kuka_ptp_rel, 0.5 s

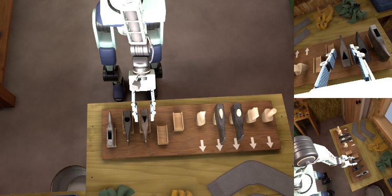R joints 1 30 11 142 -163 37 -11, 508 49 159, 69 0 -73, -1 -100 0, 49. Torso joints 435. Base. Camera 844 41 1262, -35 2 -94, 6 100 0

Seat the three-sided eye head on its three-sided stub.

PTP_REL {A1 -0.08, A2 2.78, A3 -0.01, A4 -1.18, A5 -0.52, A6 2.50, A7 0.22}
